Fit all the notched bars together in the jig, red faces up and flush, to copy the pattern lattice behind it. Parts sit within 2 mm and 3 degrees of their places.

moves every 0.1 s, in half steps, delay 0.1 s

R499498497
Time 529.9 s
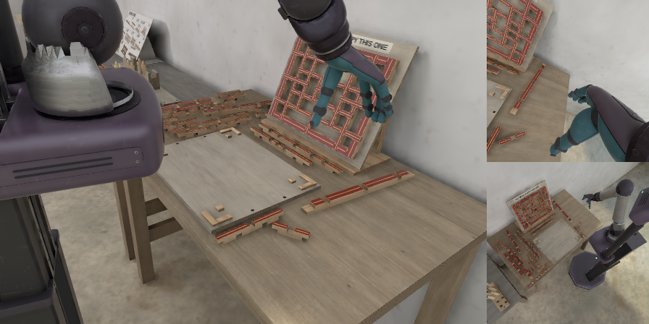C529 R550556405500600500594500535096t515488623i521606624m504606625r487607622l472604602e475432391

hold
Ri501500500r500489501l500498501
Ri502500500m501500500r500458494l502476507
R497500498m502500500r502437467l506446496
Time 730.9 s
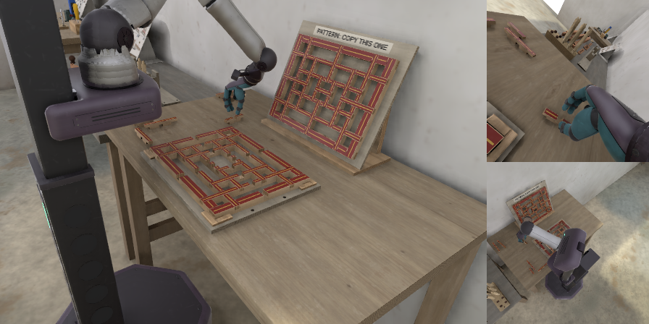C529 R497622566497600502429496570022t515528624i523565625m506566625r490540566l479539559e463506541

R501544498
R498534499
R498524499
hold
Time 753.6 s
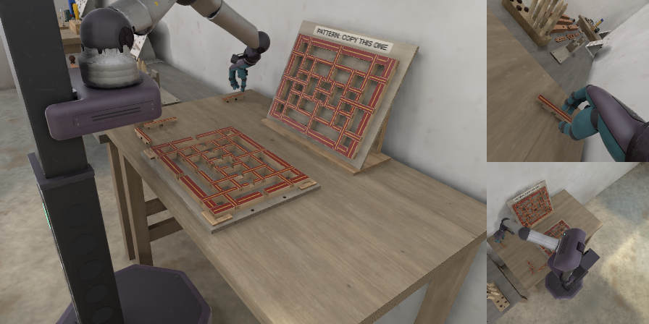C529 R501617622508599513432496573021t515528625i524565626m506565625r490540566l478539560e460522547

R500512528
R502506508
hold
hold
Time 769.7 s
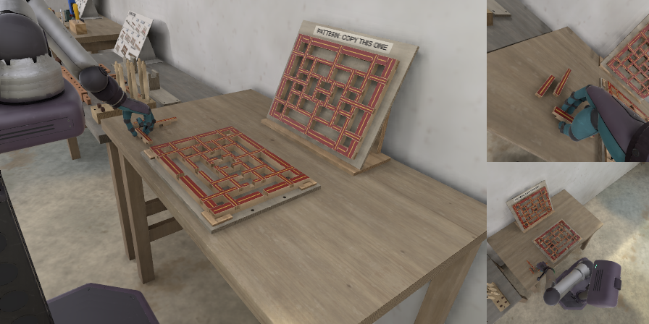C529 R420627531503600502581496559020t515529624i524564626m506564626r490540566l478539560e347505512

Rt500505500i500494500m500495500
Rt500504500i500494500m500494500
Rt500499500i500498500
R499500497t500503499i499497499m500499499
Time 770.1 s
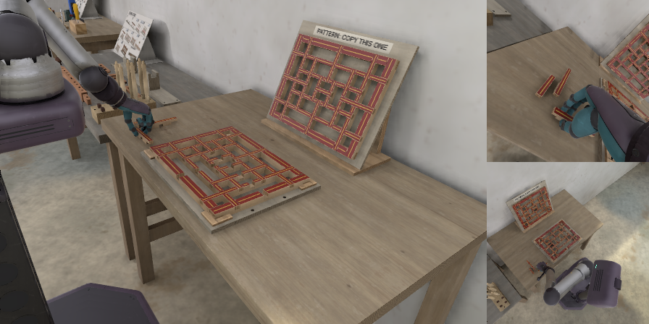C529 R420627531503600502581496559011t515532625i524558626m506558626r490540566l478539560e347505512

Rt501509497i499496498m500498498r500500499l501500499
Rt501514496i499494498m500496498r500500497l501500497
R501496498t501515496i499493498m500495498
R501474498m499494497r500500497l501500497
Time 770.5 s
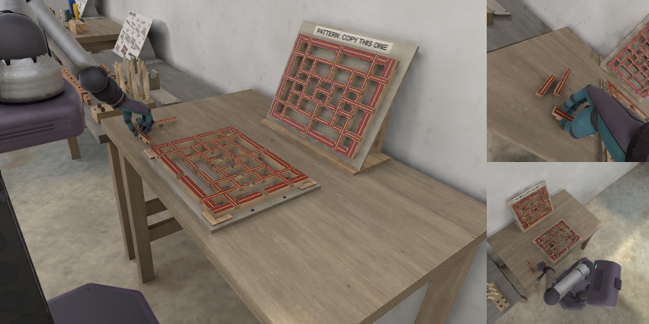C529 R420627530503600502581496559009t515534624i524558626m507559625r490540564l479539558e347506512

R505450496500502500500t502513496i498492497r500500497l501500497
R519432479500518500500r500500497
R540430458499534502500
R563448435497552505500r500500497l500500498
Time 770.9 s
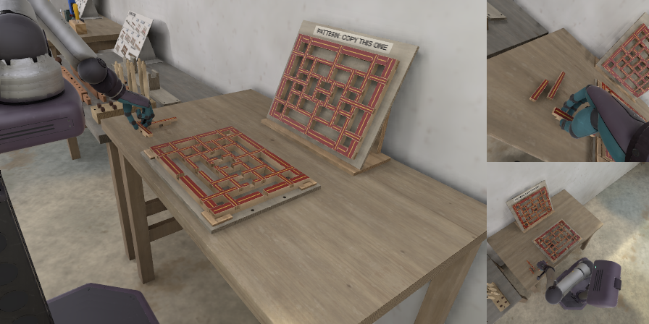C529 R421619529503600502584497554009t515534624i524557626m506558625r491540560l480539554e348498509

R580468421496562507500
R589486413498568508500
R593494411498570508500r499501498l500501499
R592498408499572506500
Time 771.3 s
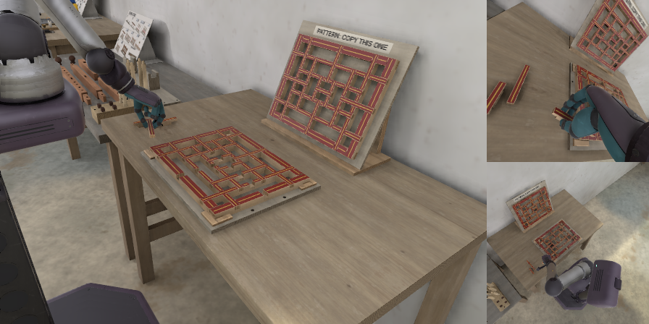C529 R436614514499600500599501517009t515534624i524557626m506558625r490540558l479539552e362489510

R592500408499572506500
R591500407500570507500m500495498r500502499l500501499
R591500407500570507500
R591498407502570508500
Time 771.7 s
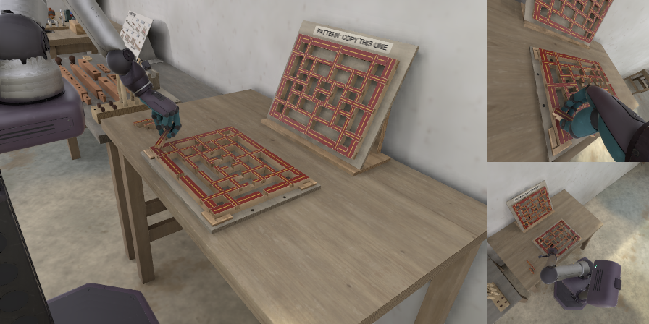C529 R452614499494600502597506476009t515534624i524557626m506559625r490542556l478541551e380488514

R591498407503570506500
R591500407503570506500e626500494
R591502407504570505500e624504489
R584504410504566505500
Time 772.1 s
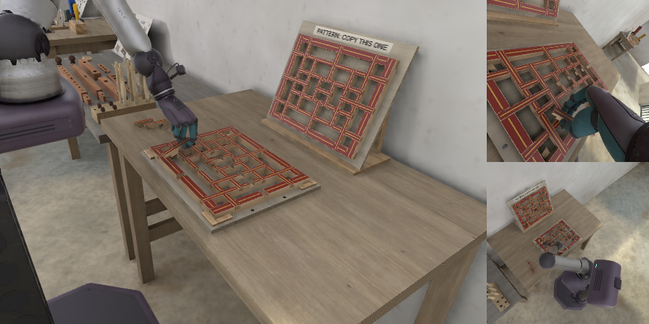C529 R467614484492599507579511439009t515534624i524557626m506559625r490542556l478541551e401487513

R578508416504560505500
R563512430502544504500
R549514447503526502500
R527512469502512501500
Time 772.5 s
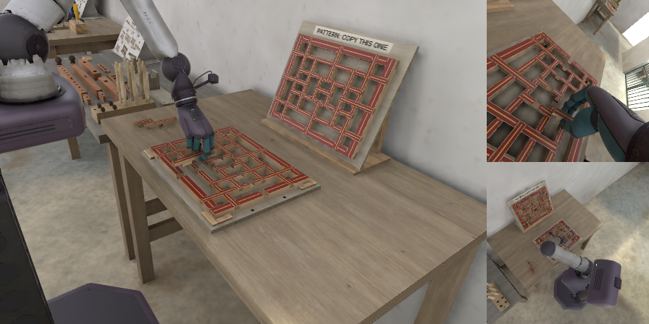C529 R479616472492599511558514420009t515534624i524557626m506559625r490542556l478541551e418489510

R512508484
hold
hold
R501500498
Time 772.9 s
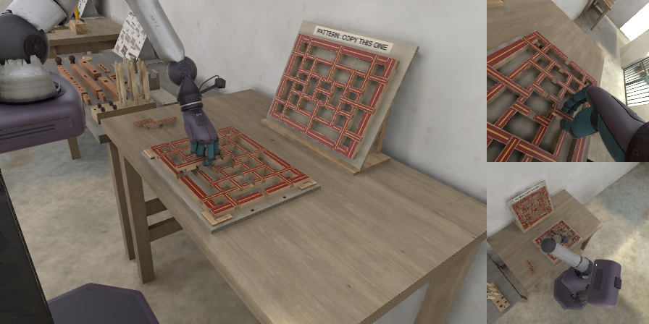C529 R480617471492599512556514419009t515534624i524557626m506559625r490542556l478541551e421490509

hold
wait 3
R500508496501504498500
R501516494502508497500
R501520494
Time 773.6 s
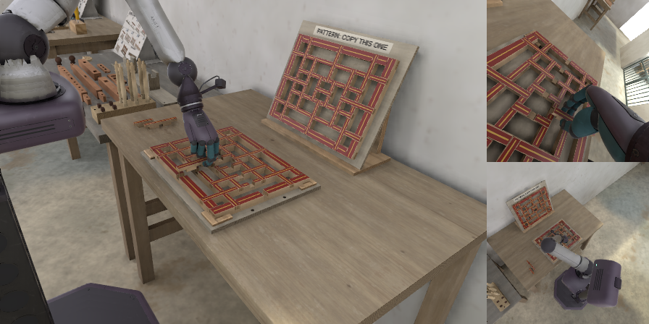C529 R480619470493599512555514418009t515534624i524557626m506559625r490542556l478541551e422492510

R500520496
R500518496500502500500
R500514496
R502508497500498500500
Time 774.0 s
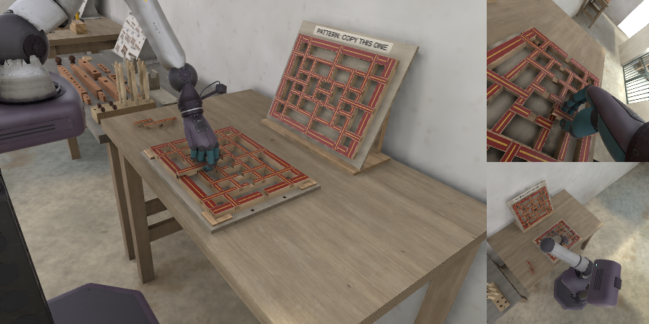C529 R481622470494599512554514417009t515534624i524557626m506559625r490542556l478541551e423494511

R503504495
R504502493500494500500
R502502492498494499500
R499502497489498491500
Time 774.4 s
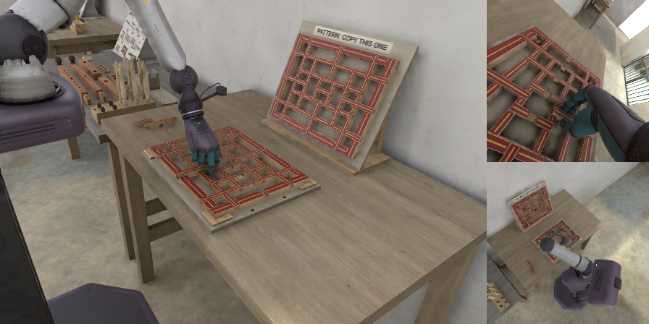C529 R481622470494599512555514418009t515533624i524557626m506558625r490542556l478541551e424495510

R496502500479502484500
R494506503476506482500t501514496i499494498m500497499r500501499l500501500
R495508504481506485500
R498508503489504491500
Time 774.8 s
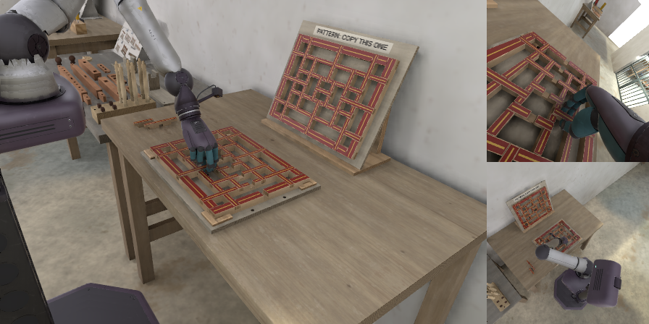C529 R481623470502600501554499416009t515533624i524557626m506558625r490543556l478542551e412506521

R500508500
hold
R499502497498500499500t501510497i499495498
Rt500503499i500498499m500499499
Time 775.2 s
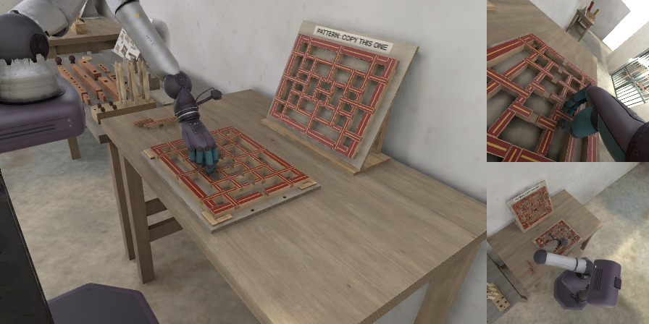C529 R481624470504600498554496416009t515533624i524558626m506559625r490543556l478542551e410510523

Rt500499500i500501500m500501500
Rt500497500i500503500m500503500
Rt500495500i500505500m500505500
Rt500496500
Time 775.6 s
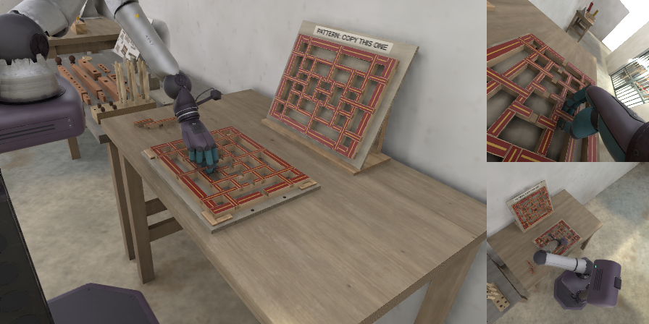C529 R481624470504600498554496416016t515530624i524561626m506562625r490543556l478542551e409510523

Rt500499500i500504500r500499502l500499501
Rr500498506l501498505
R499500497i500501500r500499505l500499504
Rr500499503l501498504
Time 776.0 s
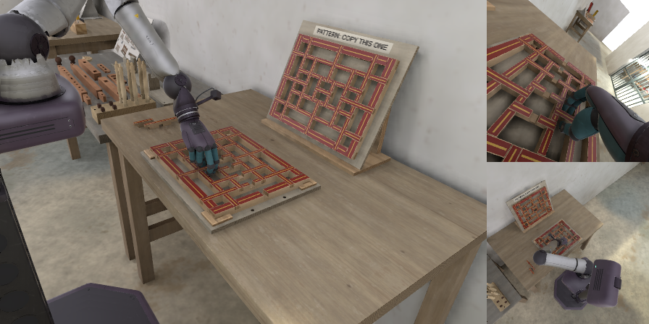C529 R481624470504600498554496416020t515529624i524565626m506564625r490541560l478540554e409510523

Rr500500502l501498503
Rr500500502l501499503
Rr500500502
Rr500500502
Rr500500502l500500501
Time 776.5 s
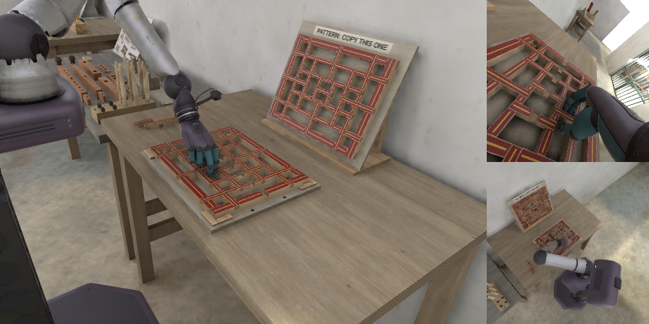C529 R481625470504600498554496416020t515529624i524565626m506564625r490541564l479539558e409510523

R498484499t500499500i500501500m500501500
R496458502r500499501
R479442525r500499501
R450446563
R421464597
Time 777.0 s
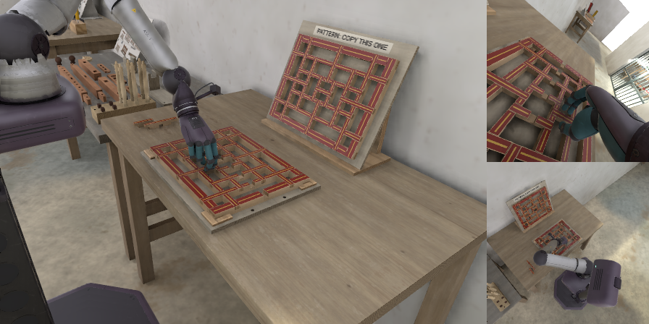C529 R479618472504600498554496416022t515528624i524565626m506565625r490540566l479539559e401504523

R403482620500498500500
R397494627499498502500
R395498631
R396500632501498503500
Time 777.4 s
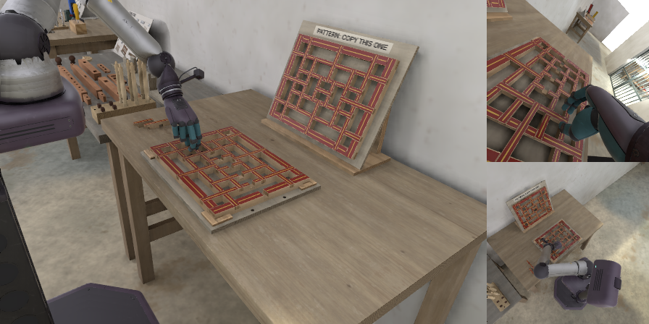C529 R463615492504600497555495416022t515528624i524565626m506565625r490540566l479539559e377505523

R395500631
R395500631501498503500
R394500633499498502500
R395500634499498502500
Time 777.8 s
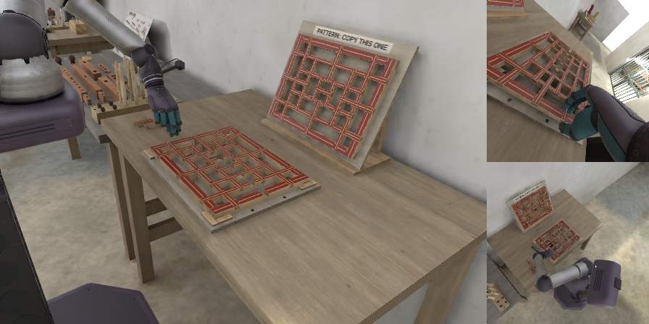C529 R448615512504600498555496417022t515528624i524565626m506565625r490540566l479539559e364506520

R396500632
R398502628501498503500
R401506623501496503500
R413514607
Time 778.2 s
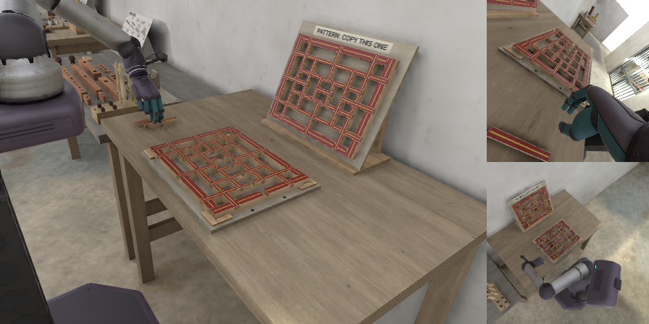C529 R429615538503600497556496417022t515528624i524565626m506565625r490540566l479539559e353511518

R433520581
R457520551
R478514526
hold
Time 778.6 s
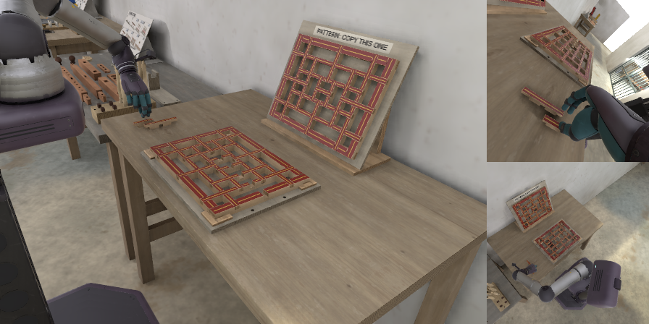C529 R418618551503600497557496418022t515528624i524565626m506565625r490540566l479539559e352516519

R499502502
hold
hold
R499500497
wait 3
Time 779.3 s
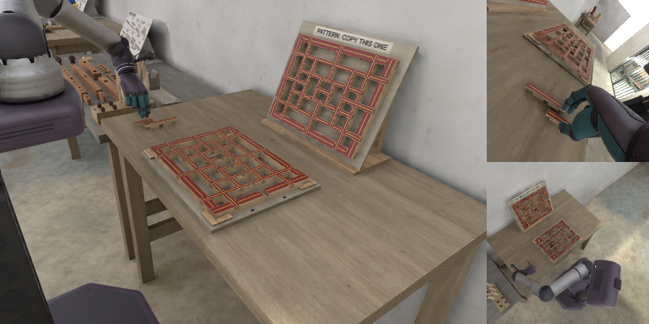C529 R417619552502600497557496418022t515528624i524565626m506565625r490540566l479539559e352516519

R499512497
R499524497
R499534497
R499534497
R499528497
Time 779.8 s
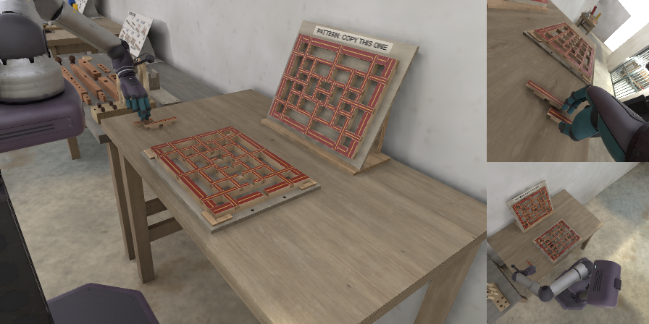C529 R417623552503600497557496418022t515528624i524565626m506565625r490540566l479539559e353519520

R499520497
hold
Rt500506500i500494500m500495500
hold
